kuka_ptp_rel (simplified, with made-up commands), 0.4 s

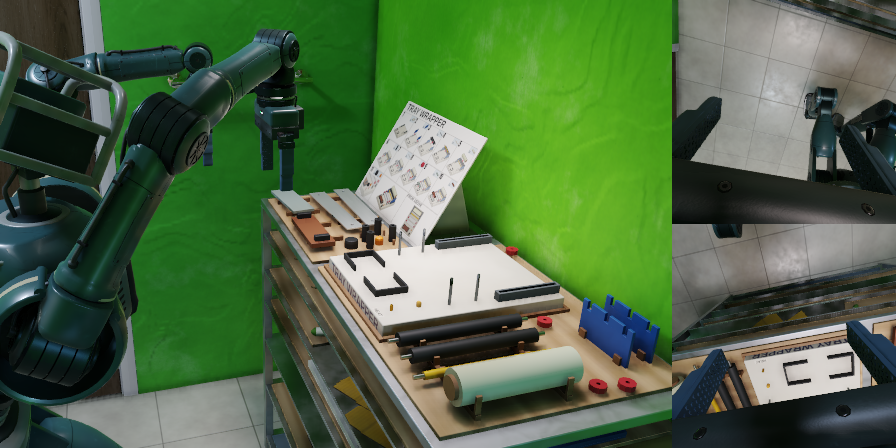R joints 150 -3 -124 58 -24 101 -132, 416 16 287, 0 0 -100, 0 100 0, 110. L joints 2 133 11 94 134 -97 11, 356 412 218, 0 0 -100, 0 -100 0, 110. Torso joints 246. Base. Camera 117 -1055 640, 33 87 -37, 94 -35 3

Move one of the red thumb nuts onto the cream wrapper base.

SET_base({forward 83.1, left -8.7, turn_left 13.89})
